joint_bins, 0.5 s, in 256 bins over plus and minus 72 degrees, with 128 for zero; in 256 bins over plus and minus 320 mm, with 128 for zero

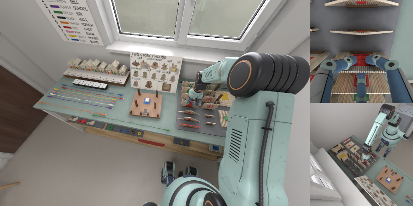R joints -5 39 91 -2 40 -56, 523 43 818, 0 -1 -100, 47 88 0, 22, tips 0 -19 147, 16 9 147, -16 9 146. Torso joints 244. Base. Camera 43 224 1478, 53 11 -84, 21 -98 0

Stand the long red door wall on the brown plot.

128 128 128 128 128 128 16 128 131 128 125 126 128 130 127 128 128 128 128 128
